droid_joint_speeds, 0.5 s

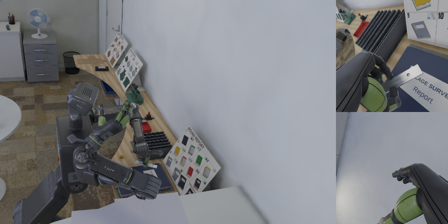R joints 102 45 28 136 70 -103 130, 140 -298 1511, 32 76 56, 75 -56 34, 96, tips 15 -12 123, 21 106 124, 4 106 125, -13 107 122, -28 104 102. L joints 91 7 -102 103 -106 112 -23, 413 34 896, 1 0 -100, -47 -88 -1, 7, tips 18 -31 107, 18 -62 108, 6 -45 64, -10 -41 58, -22 -41 52. Torso joints 391. Base. Camera -91 -1352 2117, 35 80 -50, 93 -34 10

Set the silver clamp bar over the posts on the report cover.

[0.00, 0.00, 0.00, -0.01, 0.00, 0.00, -0.01, 0.00, 0.000, 0.000, 0.000, 0.000, 0.000, 0.000, 0.000, 0.000, 0.000, 0.000, 0.000, 0.000, 0.000, 0.000, 0.000, 0.44, 0.29, -0.47, 0.35, 0.66, -0.38, 0.77, 1.00, 0.000, 0.000, 0.000, 0.000, 0.000, 0.000, 0.000, 0.000, 0.000, 0.000, 0.000, 0.000, 0.000, 0.000, 0.000, -0.001, 0.000, 0.000, 0.000]
